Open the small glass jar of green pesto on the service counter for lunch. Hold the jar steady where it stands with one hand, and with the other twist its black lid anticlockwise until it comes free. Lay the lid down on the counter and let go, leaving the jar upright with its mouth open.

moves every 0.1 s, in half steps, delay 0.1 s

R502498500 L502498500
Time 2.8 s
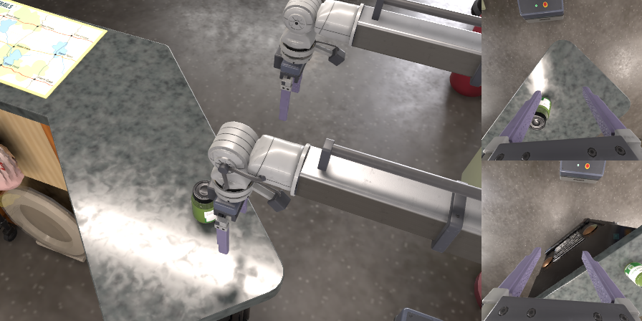C554 R532703440500600500463500407080e556640431 L500703362500600500463500407080e524640352

R502498494498504500500 L504498498502496498500
R501498486494510498500 L508496498504490492500
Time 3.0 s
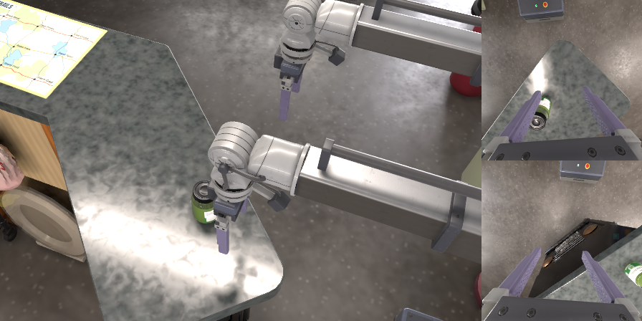C554 R532703440500600499462500408080e556640431 L501703362501600500464501407080e524640352

R499496478490518495500 L514496495505482486500
R494496470486526493500 L516494495507476480500
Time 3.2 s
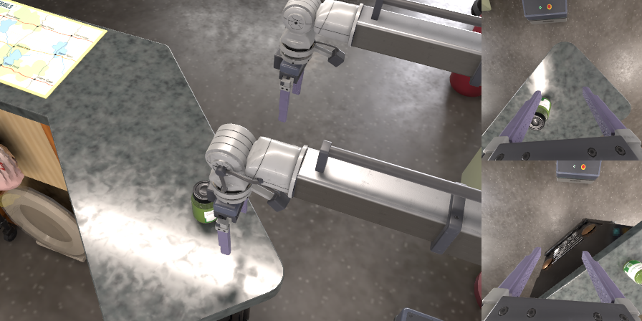C554 R532703439501600497458498409080e555640431 L501702361504600502468503405080e523640351

R492494466484528493500 L516492497509474477500
R492492464484528493500 L516488499511472477500
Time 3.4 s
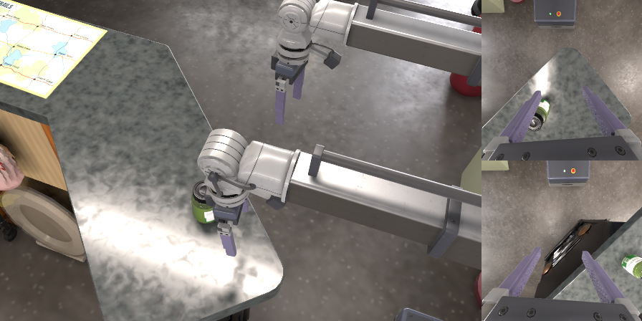C554 R531702434504599489447493416080e552640432 L503702361514599506480509402080e519640348

R492492464484530493500 L516486501511472475500
R490490465484530493500 L512482503511474475500
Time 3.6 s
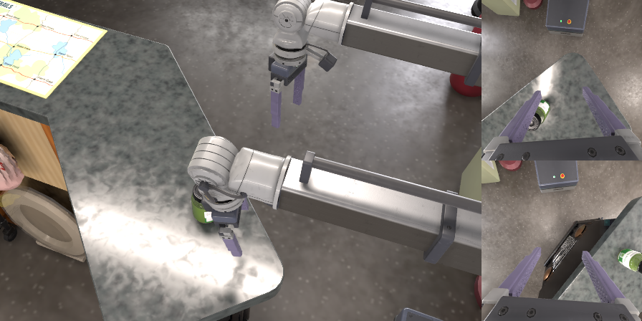C554 R530702432505599485440491421080e551640432 L504701361519598511488513402080e517640347

R486490465484528493500 L508480506509474477500
R484488465483528491500 L506480508509472477500
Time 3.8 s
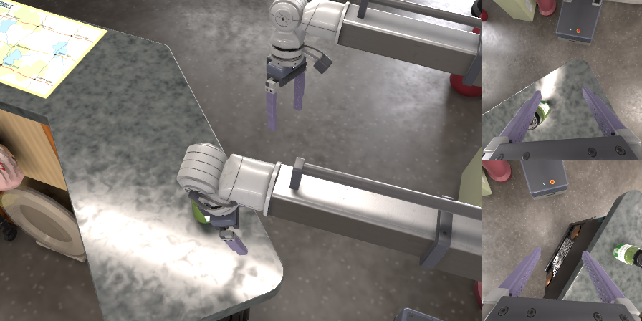C554 R529701428505597478431488429080e549640432 L505699361527595517499517402080e514640344

R480486465484528493500 L505476510509472477500
R478486467484530493500 L501474510511472475500
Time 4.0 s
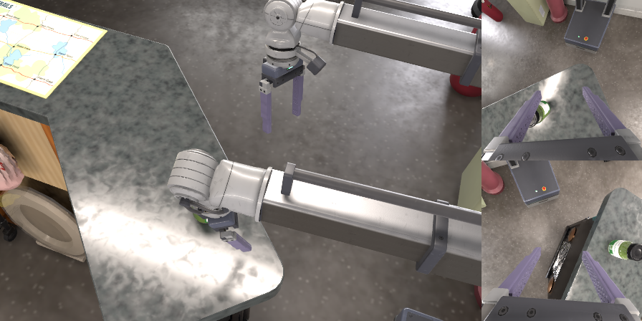C554 R526700424506596472424486437080e547640432 L506698363532592522511520403080e511640342

R478484467484530493500 L499472510511472477500
R476484467484528493500 L497470512511472477500
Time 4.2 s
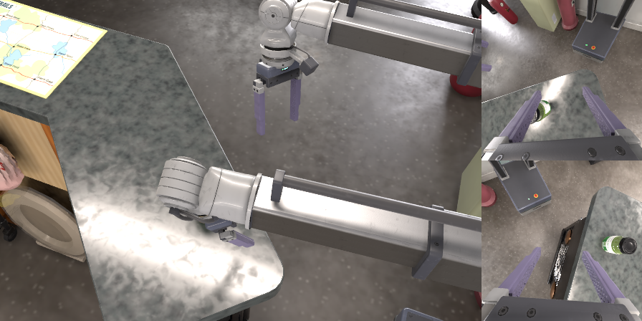C554 R524699421505594466417485447080e545640433 L506695364538588529523522405080e507640339

R474482467484528493500 L493468512509474477500
R472482470484530493500 L489468513509474477500
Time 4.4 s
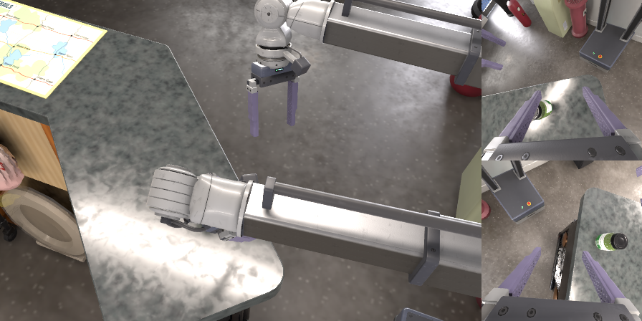C554 R521697417503592460411484457080e543640433 L505692365542583537535523409080e504640336

R468480470484530493500 L485466515509472477500
R466480472484528493500 L483464513511472475500
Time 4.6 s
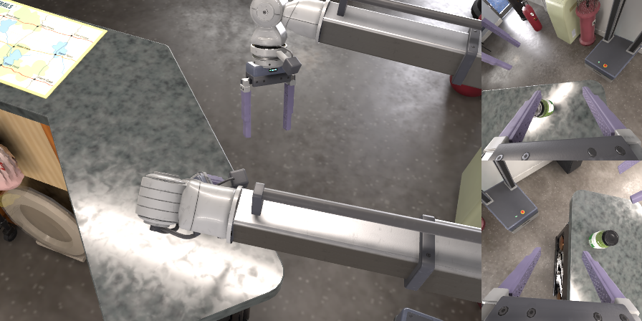C554 R517696414501589454406485468080e541640434 L503689367544578543546522414080e501640334

R466480472484528493500 L479462513511472475500
R464478474484528493500 L475462514511472477500
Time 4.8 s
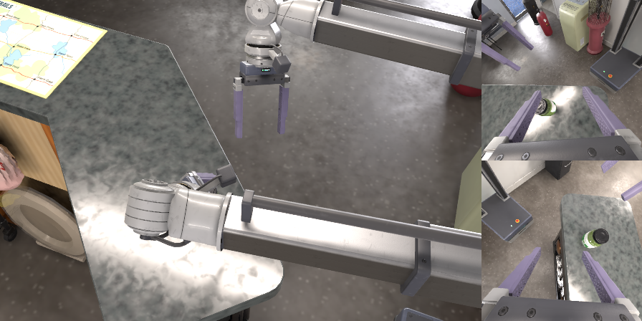C554 R512693410498585448403486482080e538640434 L500684368547571553559520422080e496640330

R463478476484530493500 L471462514511474477500
R461478478484530493500 L467460512509474477500
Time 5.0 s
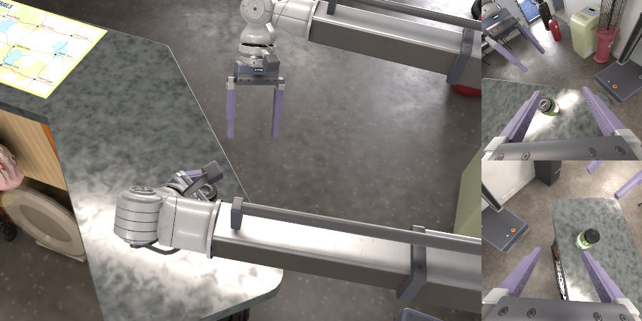C554 R509692408495583444401488490080e537640434 L498682370547567558566518427080e494640329

R459478480484530493500 L463460510509472477500
R457476483484528495500 L461460510511472477500
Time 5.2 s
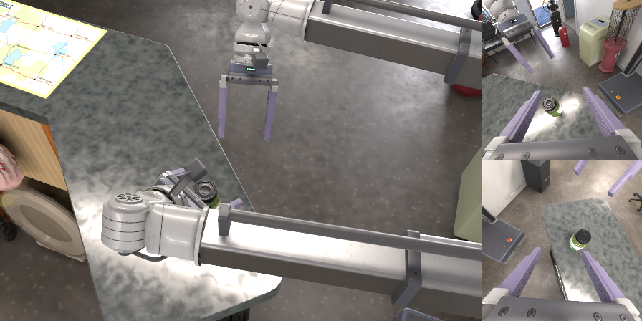C554 R503689406490579439401491505080e534640435 L492677371546559567576513436080e489640325

R457476483484528495500 L459458510511472477500
R455476485484530493500 L454460507511472477500
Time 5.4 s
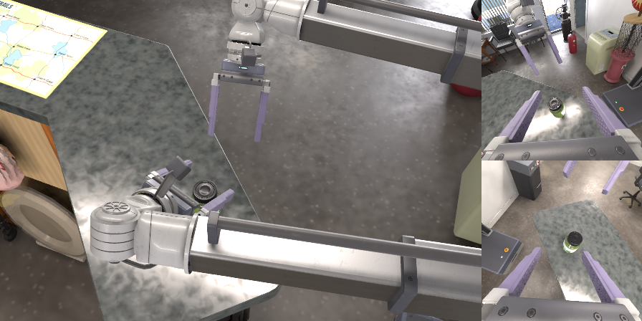C554 R500688404486576437401493513080e533640435 L489674372544554572581509443080e488640324

R461478488486526493500 L458464505509476479500
R470482494490520495500 L468472504507480484500
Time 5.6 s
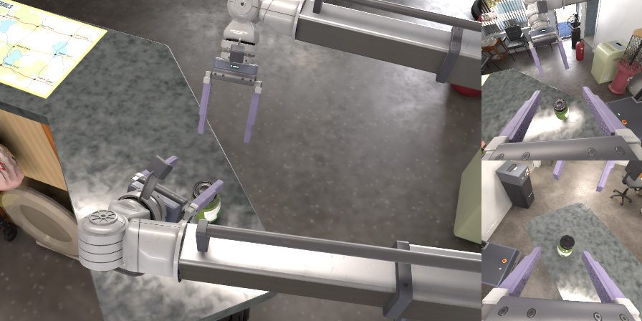C554 R494685403481572433403498526080e530640436 L483670373540547579588503453080e483640320

R484488497494512498500 L484482503504488492500
R496492498 L498490500502494498500
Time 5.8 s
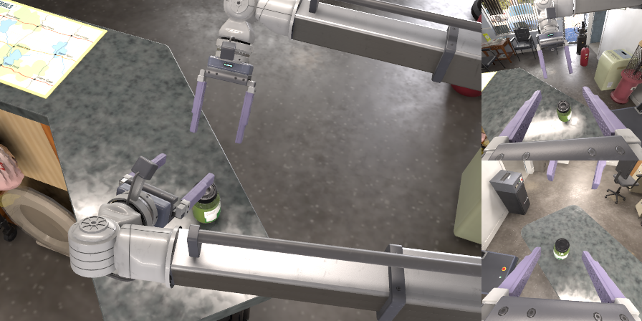C554 R491684402478571433405500531080e529640436 L480668373538544581591500458080e482640319

hold
hold
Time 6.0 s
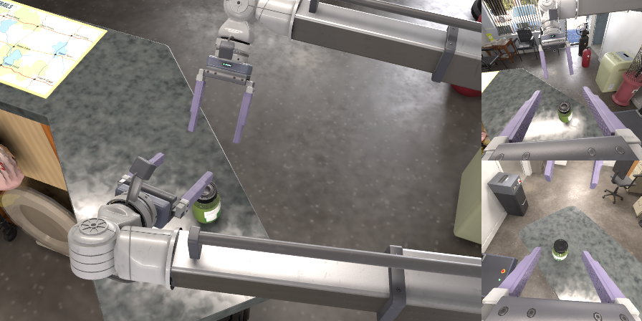C554 R491684402478570433405500531080e529640436 L480668373537544582591500459080e482640318

R502496500500500500500
hold
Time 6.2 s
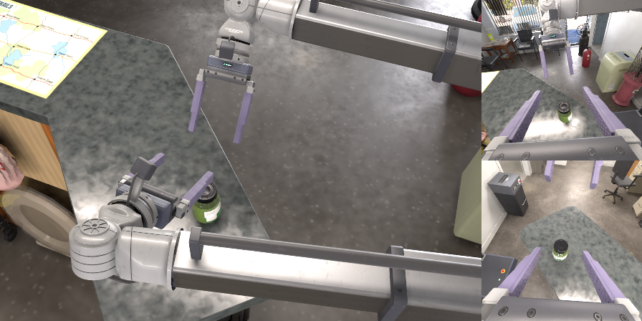C554 R491684402478570432405500531080e529640436 L480668373537544582591500459080e482640318

R502498500 L502498500
R504504500e500508500 L502504500e498508500
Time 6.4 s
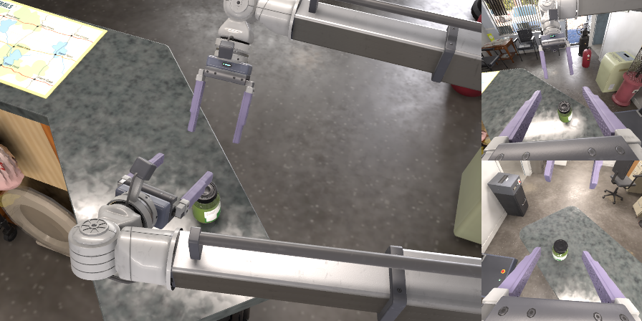C554 R491684402478570433405500531080e529640436 L480668373537544582591500459080e482640318

R504516500e500520500 L504514500e498520500
R502528500e500532502 L504528500e498532500
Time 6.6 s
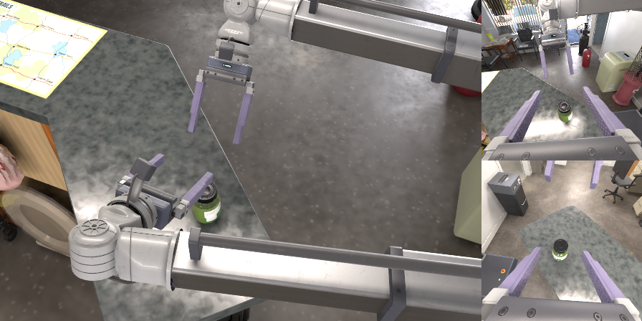C554 R491685402478570433405500531080e529640436 L480669373537544582591500459080e482640318

R502540500e498540500 L502540500e498540502
R504550500e498544496 L502550500e498544502
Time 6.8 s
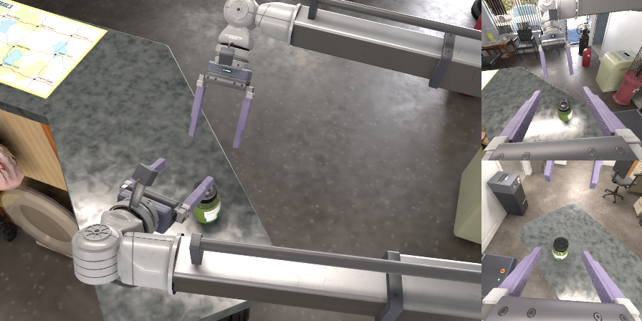C554 R491689402478570433405500531080e529643436 L480672373537544582591500459080e482643318

R504556500e498546494 L502554500e500546504
R502552500e498544496 L504552500e500544502
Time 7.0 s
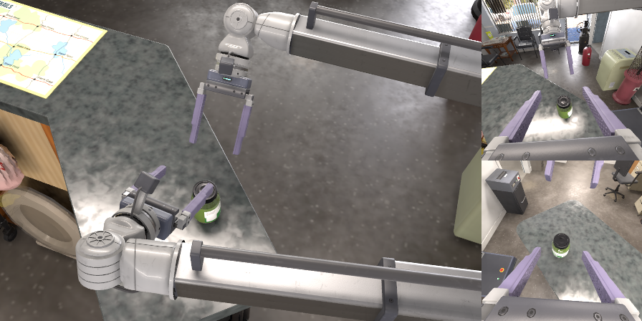C554 R491695402478571433405500531080e529648435 L480678373537545581591500459080e482648319

R502548500e498544500 L504546500e500544502
R502548500e500544500 L502546500e498544500
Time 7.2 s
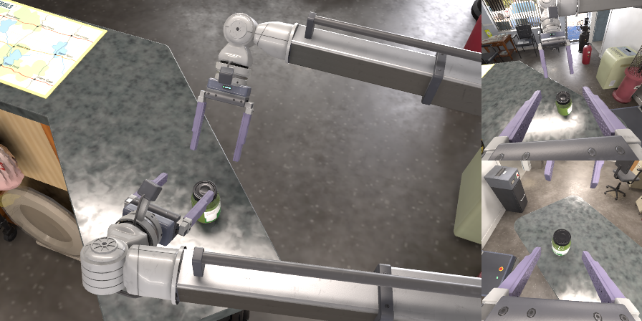C554 R491700402478572434405500531080e529653435 L480684373537546581591500459080e482653319

R504548500e500544500 L502546500e498544500
R504548500e500544500 L502548500e498544500
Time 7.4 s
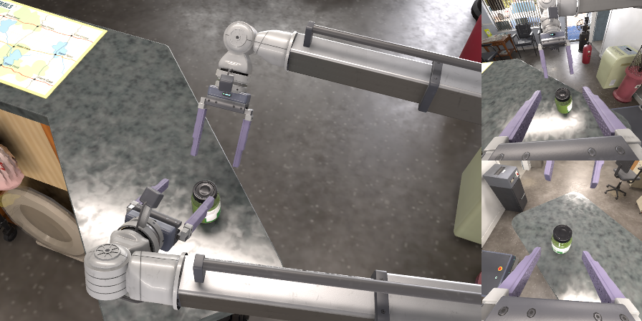C554 R491706402478572434405500531080e529661435 L480690373537546581591500459080e482661319

R502546500e500544500 L504544500e500544500
R502546502e498544502 L504544500e500544500
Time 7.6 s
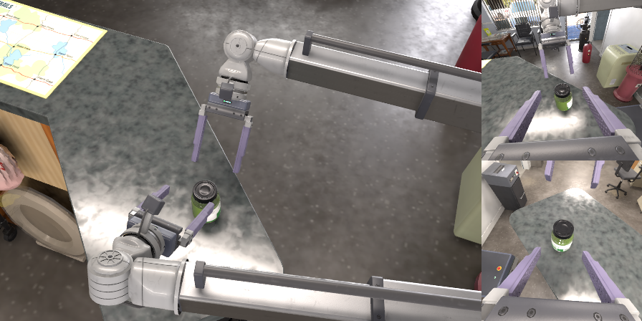C554 R491711402478572434405500531080e529666435 L480695373537545581591500459080e483666319

R502548502e498544500 L502546500e498544500
R502548500e500544500 L502546500e498544500
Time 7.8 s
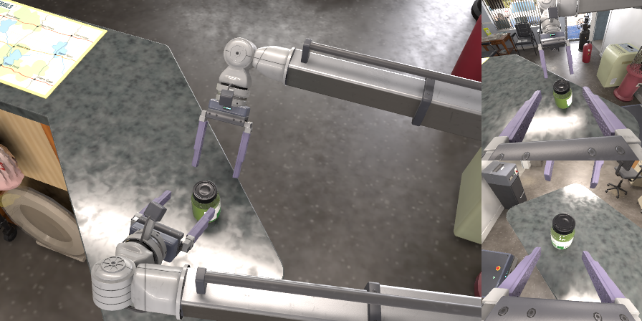C554 R491715402478572434405500531080e529668435 L480698373537545581591500459080e483668319

R502548498e500544498 L502546500e498544500
R504544500e500544500 L504542498e498544500
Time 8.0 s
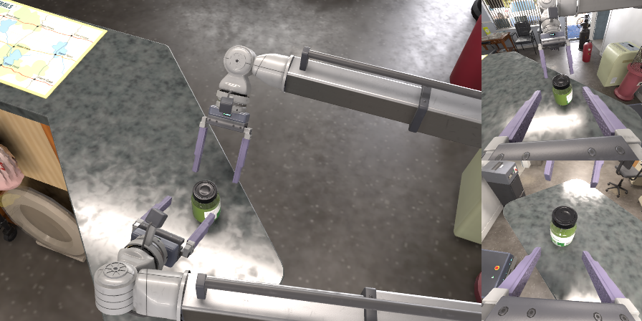C554 R491720402478572434405500531080e529673435 L480703373537545581591500459080e482673319

R504534500e502544506 L502534498e498544496
R502520500e500530506 L502520500e496530498
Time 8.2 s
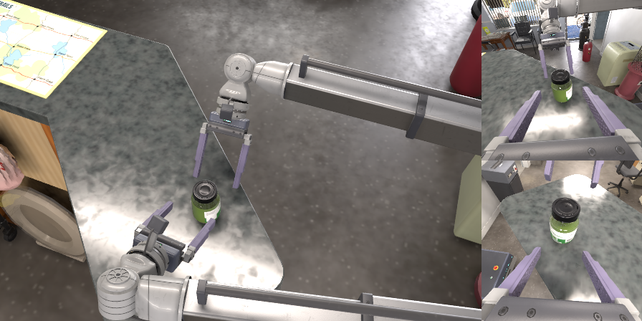C554 R491724402478571433405500531080e529678435 L480708373537545581591500459080e483678319

hold
R502496500
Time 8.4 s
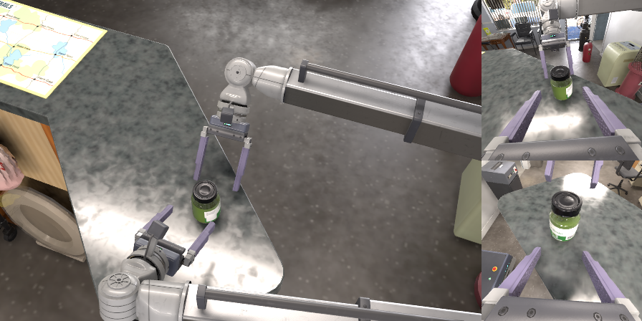C554 R491727402478570432405500531080e529682436 L480710373537544582591500459080e482682318

hold
hold
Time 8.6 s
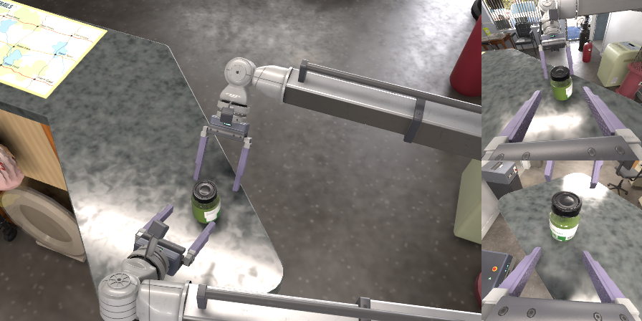C554 R491726402478570433405500531080e529682436 L480710373537544582591500459080e482682318

R502498498 L502496502
R499496488 L507496512500502500500
R495496476 L513496523500504500490
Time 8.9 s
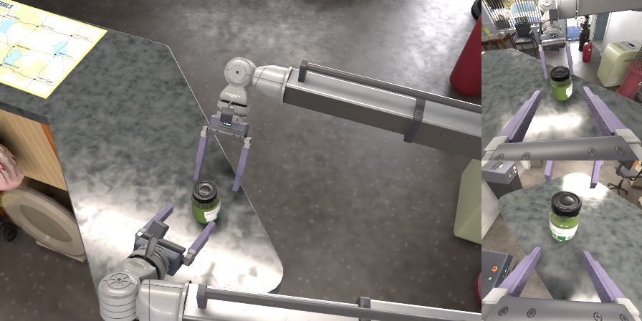C554 R491726402478570433405500531080e529682436 L480710373537544582591500459080e482682319

R490496465 L520496535500506500500
R487496457 L525496545500508500500
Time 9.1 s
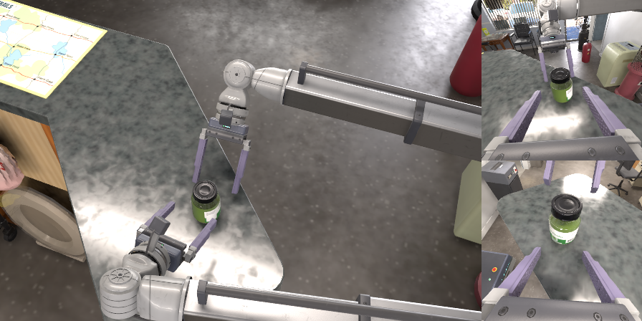C554 R490726400478570432405500531080e528682433 L481710376538544581590500457080e483682321

R487496451 L525496551500508500500
R487496451 L525496547500506500500
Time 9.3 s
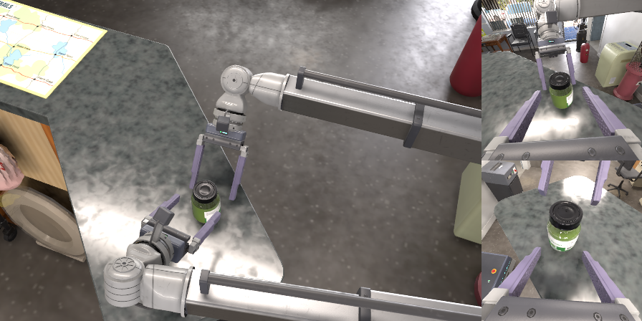C554 R488726394478570432405500531080e526682427 L484710382541544580589500454077e484682328

R490496459 L522496539500506500500
R492496470 L518496527
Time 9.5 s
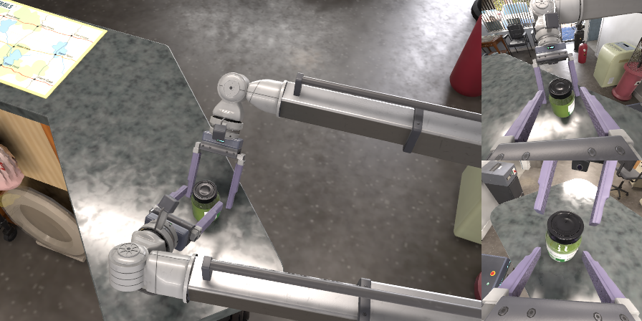C554 R487726390478570432405500531080e525682425 L486710385543544579588500453070e484682331

R497496486 L509496513
hold
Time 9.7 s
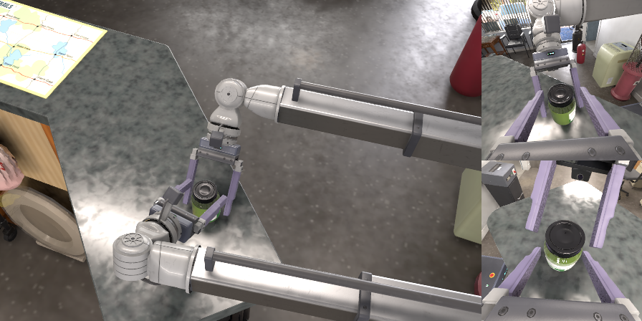C554 R486726386478570433405500531080e524682421 L488710389544544578587500451070e485682335

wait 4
L504496500
hold
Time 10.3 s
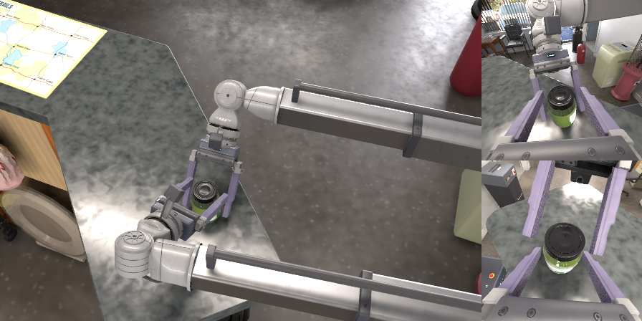C554 R486726386478570432405500531080e524682421 L488710389544544578587500451070e485682335

hold
hold
R502496500500500500460 L502496500500502500460
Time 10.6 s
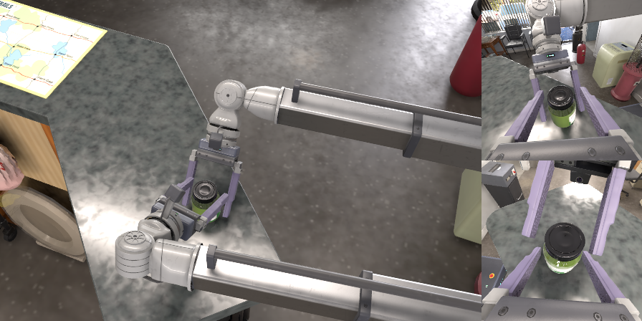C554 R486726386478570432405500531080e524682421 L488710389544544579587500451070e485682334

R502496500500500500460 L502496500500502500460
R502496500500500500460 L502496500500500500460
